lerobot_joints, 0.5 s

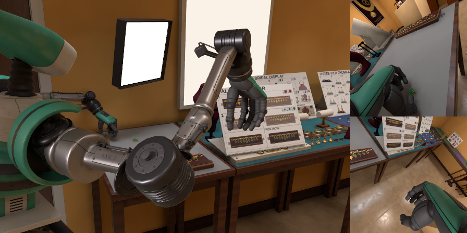R joints 126 85 -78 100 -88 102 -166, 419 -442 338, -19 0 -98, 98 0 -19, 36, tips 15 21 124, 21 72 125, 4 72 125, -12 73 122, -27 75 109. L joints 79 63 -81 62 128 -66 -80, 559 389 14, 3 -7 -100, -41 91 -8, 16, tips 17 -25 107, 17 -69 107, 6 -44 74, -10 -40 66, -21 -39 60. Torso joints 221. Base. Camera -219 -862 600, 67 67 -31, 71 -70 2
{"right_j1.pos": 125.5, "right_j2.pos": 85.2, "right_j3.pos": -78.4, "right_j4.pos": 99.7, "right_j5.pos": -87.9, "right_j6.pos": 101.9, "right_j7.pos": -165.6, "right_grip.pos": 38, "right_thumb_x.pos": 15.5, "right_thumb_y.pos": 20.9, "right_thumb_z.pos": 124.1, "right_index_x.pos": 21.1, "right_index_y.pos": 72.4, "right_index_z.pos": 125.5, "right_middle_x.pos": 4.5, "right_middle_y.pos": 72.2, "right_middle_z.pos": 125.0, "right_ring_x.pos": -12.1, "right_ring_y.pos": 72.9, "right_ring_z.pos": 122.0, "right_little_x.pos": -27.2, "right_little_y.pos": 74.8, "right_little_z.pos": 109.4, "left_j1.pos": 79.3, "left_j2.pos": 62.9, "left_j3.pos": -81.1, "left_j4.pos": 62.0, "left_j5.pos": 127.9, "left_j6.pos": -66.5, "left_j7.pos": -80.3, "left_grip.pos": 17, "left_thumb_x.pos": 17.1, "left_thumb_y.pos": -25.1, "left_thumb_z.pos": 106.5, "left_index_x.pos": 17.4, "left_index_y.pos": -69.4, "left_index_z.pos": 107.4, "left_middle_x.pos": 6.2, "left_middle_y.pos": -43.8, "left_middle_z.pos": 73.7, "left_ring_x.pos": -9.7, "left_ring_y.pos": -40.0, "left_ring_z.pos": 66.1, "left_little_x.pos": -21.4, "left_little_y.pos": -39.0, "left_little_z.pos": 59.6, "t1.pos": 221.0, "forward.pos": 0.0, "left.pos": 0.0, "turn_left.pos": 0.0}

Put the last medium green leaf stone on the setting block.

{"right_j1.pos": 125.5, "right_j2.pos": 85.2, "right_j3.pos": -78.4, "right_j4.pos": 99.6, "right_j5.pos": -87.9, "right_j6.pos": 101.9, "right_j7.pos": -165.6, "right_grip.pos": 38, "right_thumb_x.pos": 15.4, "right_thumb_y.pos": 20.5, "right_thumb_z.pos": 124.0, "right_index_x.pos": 20.9, "right_index_y.pos": 73.0, "right_index_z.pos": 125.2, "right_middle_x.pos": 4.5, "right_middle_y.pos": 72.3, "right_middle_z.pos": 125.0, "right_ring_x.pos": -12.1, "right_ring_y.pos": 73.0, "right_ring_z.pos": 122.0, "right_little_x.pos": -27.3, "right_little_y.pos": 74.9, "right_little_z.pos": 109.4, "left_j1.pos": 79.5, "left_j2.pos": 58.8, "left_j3.pos": -80.4, "left_j4.pos": 55.5, "left_j5.pos": 127.7, "left_j6.pos": -73.1, "left_j7.pos": -87.6, "left_grip.pos": 17, "left_thumb_x.pos": 17.3, "left_thumb_y.pos": -24.5, "left_thumb_z.pos": 106.5, "left_index_x.pos": 17.4, "left_index_y.pos": -68.9, "left_index_z.pos": 107.8, "left_middle_x.pos": 6.3, "left_middle_y.pos": -43.2, "left_middle_z.pos": 73.1, "left_ring_x.pos": -9.7, "left_ring_y.pos": -40.0, "left_ring_z.pos": 65.8, "left_little_x.pos": -21.3, "left_little_y.pos": -39.5, "left_little_z.pos": 59.1, "t1.pos": 221.0, "forward.pos": 0.0, "left.pos": 0.3, "turn_left.pos": 0.0}
